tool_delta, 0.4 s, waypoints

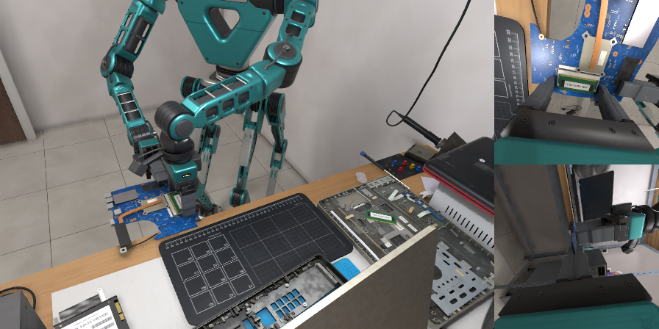R -187 561 639, 47 3 -88, 3 -100 -2, 4. L -131 550 569, -3 100 2, -47 -3 88, 82. Camera 1319, 2 62 79, 100 -4 0

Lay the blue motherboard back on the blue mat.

R500500500501500499496 L500500494500500500501
